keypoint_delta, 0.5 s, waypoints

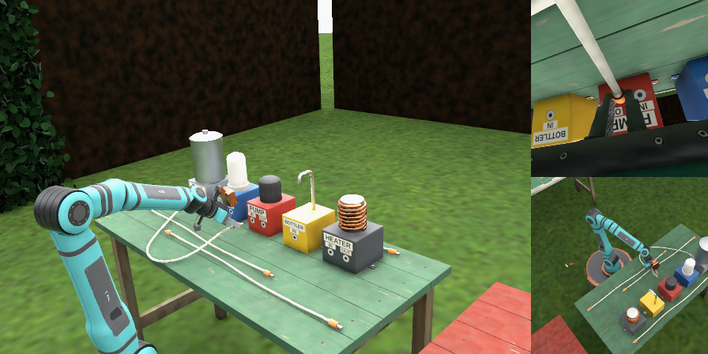R -179 803 1735, 61 68 41, -57 1 82, 16. Camera 882, -2 33 94, 100 7 0

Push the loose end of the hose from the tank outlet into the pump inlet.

R529518539480498535493498506
